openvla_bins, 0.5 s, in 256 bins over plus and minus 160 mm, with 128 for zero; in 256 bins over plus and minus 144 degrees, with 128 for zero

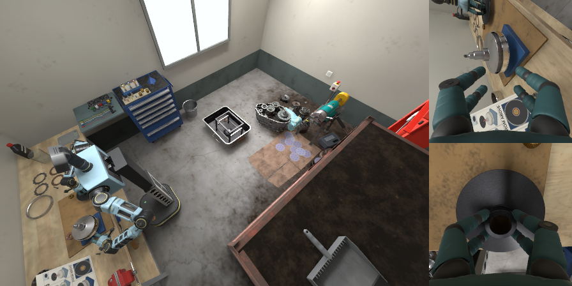R -1202 443 1474, -3 58 81, -58 -67 46, 33, tips 20 -24 130, 19 26 131, -19 24 130, -19 -24 130. L -840 685 1160, -80 3 60, 51 57 65, 48, tips 19 32 131, 19 -32 131, -19 -32 131, -19 32 131. Base. Camera 2365, -5 -54 -84

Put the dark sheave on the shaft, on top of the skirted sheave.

160 145 45 128 122 119 41 127 134 123 127 122 119 128 122 119 128 134 119 129 128 128 128 128 128 108 128 128 128 128 128 128 128 128 128 128 128 128 128 128 128
